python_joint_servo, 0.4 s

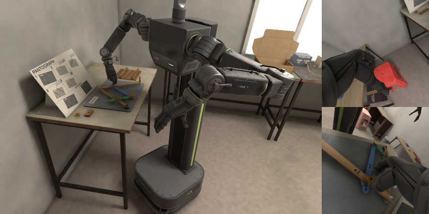R joints 71 110 -120 104 135 -51 -122, 180 -458 63, -1 0 -100, 18 98 0, 28, tips 12 19 105, 20 59 105, 6 60 105, -8 34 56, -18 33 50. L joints 130 104 -122 124 91 -63 -8, 398 371 278, 0 0 -100, -87 50 0, 81, tips 13 10 103, 18 -89 104, 3 -90 105, -11 -90 102, -24 -88 86. Torso joints 748. Base. Camera 804 773 699, -56 -64 -52, -77 63 6
right.servo_j([1.233, 1.919, -2.102, 1.808, 2.354, -0.887, -2.121])
right.gripper.move(0.028)
right.move_thumb(0.012, 0.019, 0.105)
right.move_index(0.020, 0.059, 0.105)
right.move_middle(0.006, 0.060, 0.105)
right.move_ring(-0.008, 0.034, 0.056)
right.move_little(-0.018, 0.033, 0.050)
left.servo_j([2.265, 1.807, -2.137, 2.163, 1.593, -1.107, -0.139])
left.gripper.move(0.081)
left.move_thumb(0.013, 0.010, 0.103)
left.move_index(0.018, -0.089, 0.104)
left.move_middle(0.003, -0.090, 0.105)
left.move_ring(-0.011, -0.090, 0.102)
left.move_little(-0.024, -0.088, 0.086)
torso.move(0.748)
base.move(0.000, 0.000, 0.000)

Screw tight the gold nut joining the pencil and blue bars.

right.servo_j([1.203, 1.789, -2.011, 1.778, 2.128, -1.144, -2.347])
right.gripper.move(0.016)
right.move_thumb(0.013, 0.026, 0.105)
right.move_index(0.020, 0.053, 0.105)
right.move_middle(0.006, 0.054, 0.105)
